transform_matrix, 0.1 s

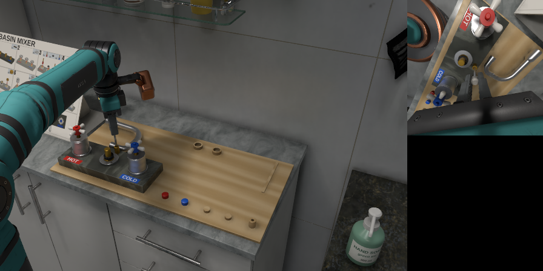R 593 25 125, 0 0 -100, 85 53 0, 14. Base. Camera -285 -425 779, 80 17 -58, 20 -98 -1
matrix: -0.526 0.851 0.002 0.593 0.851 0.526 -0.002 0.025 -0.003 0.000 -1.000 0.125; gripper: 0.014
base: 0.000 0.000 0.000

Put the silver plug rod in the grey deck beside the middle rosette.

matrix: -0.525 0.851 0.002 0.593 0.851 0.525 -0.002 0.025 -0.003 0.001 -1.000 0.119; gripper: 0.000
